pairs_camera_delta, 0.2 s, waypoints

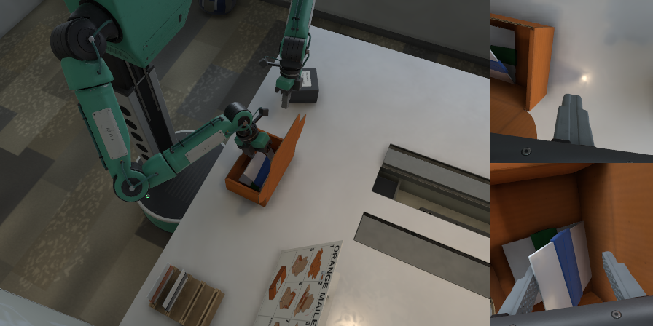R 65 -10 1322, 41 63 66, 78 14 -61, 71. L 140 -204 1358, -5 72 69, 47 -60 65, 0. Base. Camera 1218, -3 -51 -86

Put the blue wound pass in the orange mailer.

R: position x=-5 y=+7 z=+19 rotation rx=+4.3 ry=-7.1 rz=+4.0 grip=+19 | L: grip=+1 | base forward=+0 left=+0 turn_left=+0.0
